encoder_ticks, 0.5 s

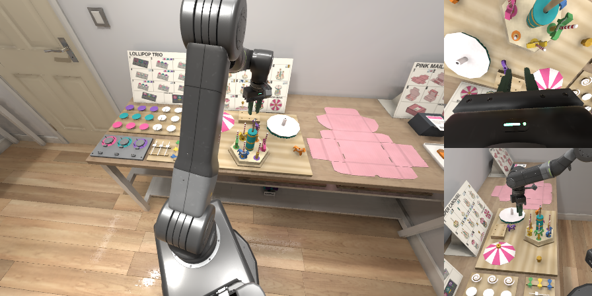R joints 41 41 71 0 68 -38, 440 -414 179, 0 1 -100, 5 100 1, 27. Torso joints 428. Camera -98 -31 685, 59 -24 -77, -38 -92 0
2511,2513,2860,2049,2823,1618,27,428

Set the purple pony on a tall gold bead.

2530,2650,2742,2048,2798,1482,27,428
